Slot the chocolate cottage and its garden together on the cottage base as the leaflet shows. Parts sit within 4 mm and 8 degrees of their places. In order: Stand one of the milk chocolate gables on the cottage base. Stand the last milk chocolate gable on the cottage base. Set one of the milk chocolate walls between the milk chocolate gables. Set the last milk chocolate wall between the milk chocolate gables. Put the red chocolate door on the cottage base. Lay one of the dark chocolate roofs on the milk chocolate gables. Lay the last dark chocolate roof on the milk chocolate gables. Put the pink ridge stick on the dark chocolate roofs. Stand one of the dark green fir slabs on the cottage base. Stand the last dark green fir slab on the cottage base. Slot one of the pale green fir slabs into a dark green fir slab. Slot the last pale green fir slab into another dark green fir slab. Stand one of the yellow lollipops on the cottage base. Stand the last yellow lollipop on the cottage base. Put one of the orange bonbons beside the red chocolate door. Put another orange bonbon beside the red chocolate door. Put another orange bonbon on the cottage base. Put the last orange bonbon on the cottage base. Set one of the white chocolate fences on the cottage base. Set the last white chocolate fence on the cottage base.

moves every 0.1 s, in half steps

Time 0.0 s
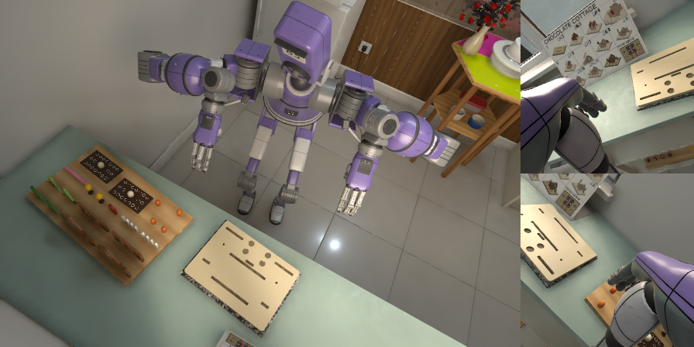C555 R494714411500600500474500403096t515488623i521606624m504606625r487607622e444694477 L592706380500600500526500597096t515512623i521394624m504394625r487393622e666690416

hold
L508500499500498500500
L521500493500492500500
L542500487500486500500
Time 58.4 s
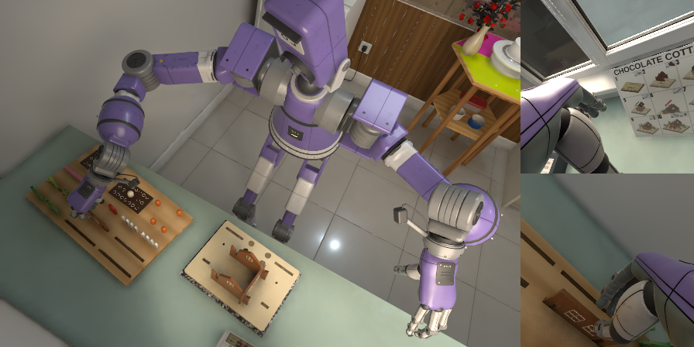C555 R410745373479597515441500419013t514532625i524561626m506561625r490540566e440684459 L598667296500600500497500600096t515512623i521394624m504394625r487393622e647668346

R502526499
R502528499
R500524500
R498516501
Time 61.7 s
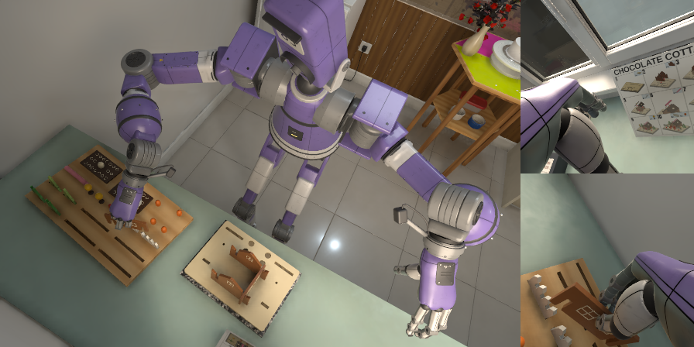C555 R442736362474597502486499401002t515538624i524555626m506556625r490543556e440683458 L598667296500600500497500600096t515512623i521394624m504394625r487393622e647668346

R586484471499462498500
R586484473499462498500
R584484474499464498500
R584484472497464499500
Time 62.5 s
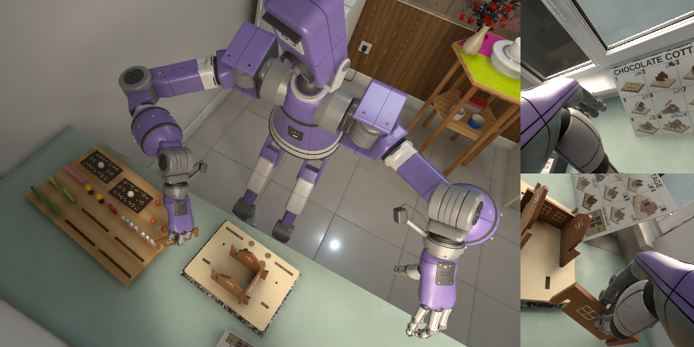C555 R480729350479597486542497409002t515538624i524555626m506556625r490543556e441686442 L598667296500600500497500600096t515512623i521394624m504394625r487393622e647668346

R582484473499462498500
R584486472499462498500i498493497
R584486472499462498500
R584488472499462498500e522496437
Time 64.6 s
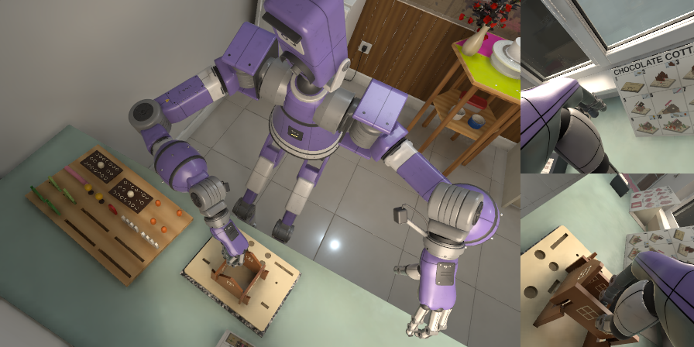C555 R514737339489597477581496442002t515538624i524555625m506556625r490543556e452693419 L598667296500600500497500600096t515512623i521394624m504394625r487393622e647668346

R500512500
hold
hold
hold
R501502502501500502500
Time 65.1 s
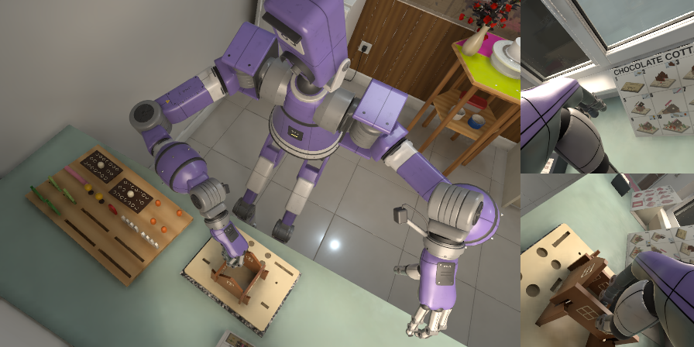C555 R514738339489597477581496442002t515538624i524555625m506556625r490543556e452694419 L598667296500600500497500600096t515512623i521394624m504394625r487393622e647668346

R501506502
R500508500
R500510500
R500510500
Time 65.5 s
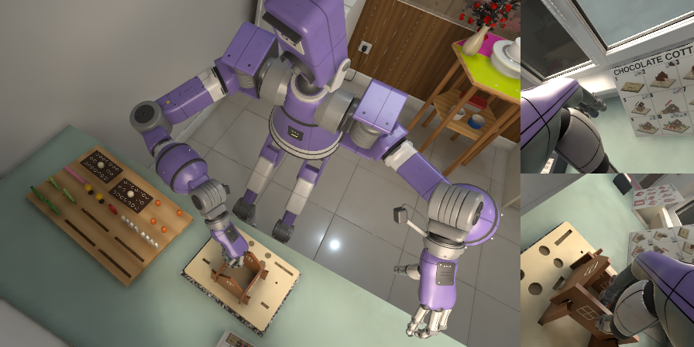C555 R514740339488597477582497442002t515538624i524555625m506556625r490543556e452695419 L598667296500600500497500600096t515512623i521394624m504394625r487393622e647668346

R500510500
R500510500
R500510500
R500510500
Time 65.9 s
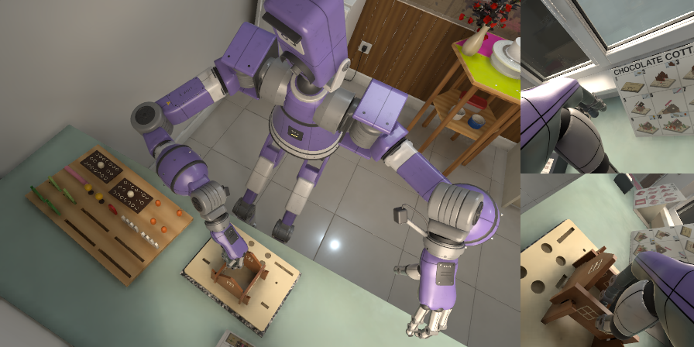C555 R514742339488597477582497442002t515538624i524555625m506556625r490543556e452696420 L598667296500600500497500600096t515512623i521394624m504394625r487393622e647668346

R500510500
R500510500
R500510500
R500510500
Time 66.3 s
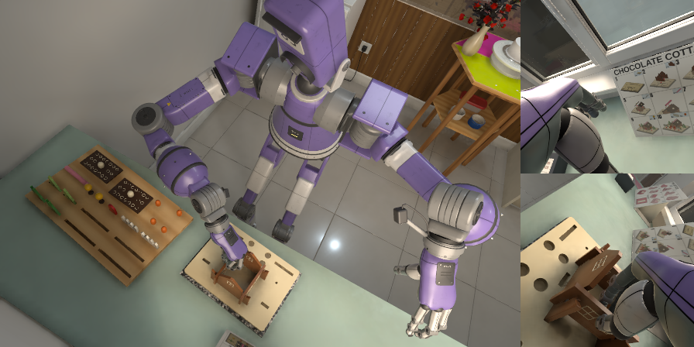C555 R514745339488597478581497442002t515538624i524555625m506556625r490543556e453697420 L598667296500600500497500600096t515512623i521394624m504394625r487393622e647668346

R500510500
R500510500
R500508500
R501506502
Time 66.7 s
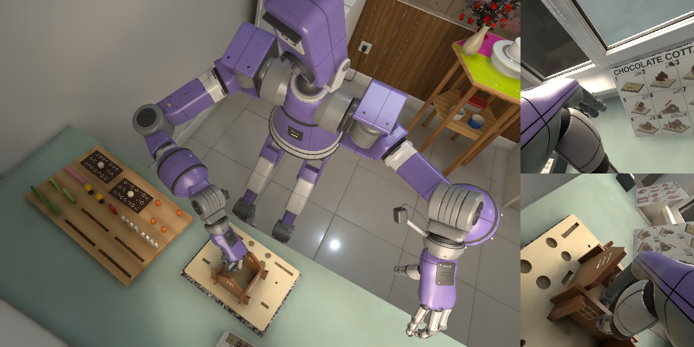C555 R514747339488597477581497442002t515538624i524555625m506556625r490543556e453698420 L598667296500600500497500600096t515512623i521394624m504394625r487393622e647668346

hold
R500500500
hold
hold
Ri498492497m500495498
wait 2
Rt501508497i499495498m500497499
Rt500502500i500499500m500499500
Rt500499500i500501500m500501500
Rt500499500i500501500m500502500
Rt500498500i500502500m500502500
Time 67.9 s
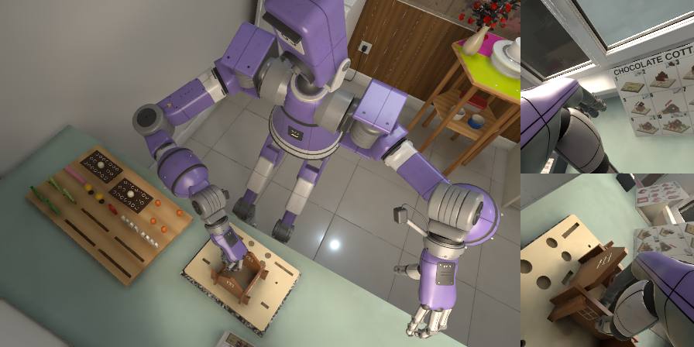C555 R514747339488597477581497442006t515536625i524557625m506558625r490543556e453698420 L598667296500600500497500600096t515512623i521394624m504394625r487393622e647668346

Rt500498500i500503500m500503500
Rt500497500i500503500
Rr500499504
Ri500502500m500501500r500498506
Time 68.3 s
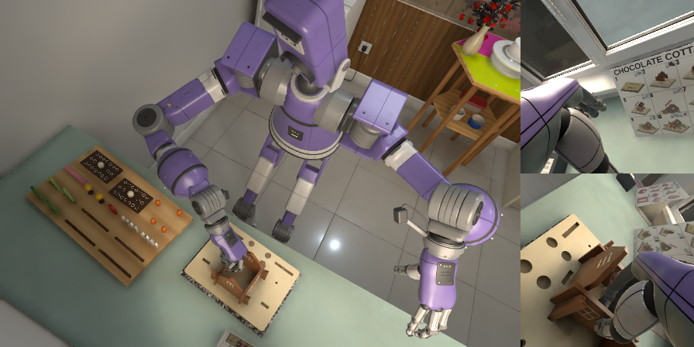C555 R514747339488597477581497442012t514533625i524560625m506560625r490542558e453698420 L598667296500600500497500600096t515512623i521394624m504394625r487393622e647668346

Rr500498506
R500496500r500499505
R500482500r500500504
R500470500r500500503
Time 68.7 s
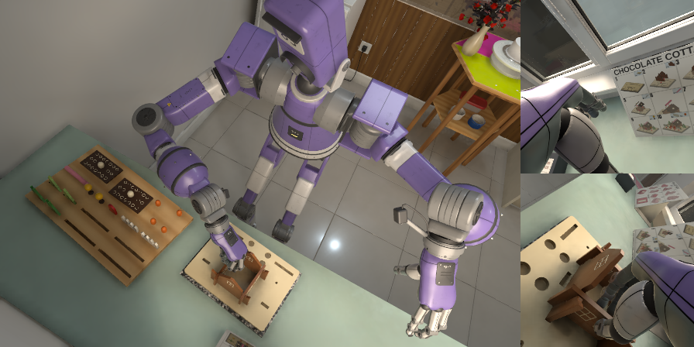C555 R514745339488597477581497442013t514533625i524561625m506561625r490540564e453697420 L598667296500600500497500600096t515512623i521394624m504394625r487393622e647668346

R500468500
R500472500
R500484500
hold
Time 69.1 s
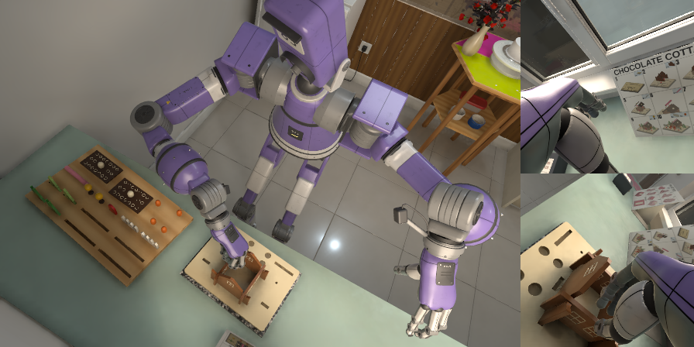C555 R514740339488597477581497442013t514533625i524561625m506561625r490540566e452695419 L598667296500600500497500600096t515512623i521394624m504394625r487393622e647668346

hold
Ri500501500
Rt500493501i499509502m500496497
Rt500478502i498524503m499485482
Rt500465500i496535500m499483464
Rt501464497i493533496m499489461
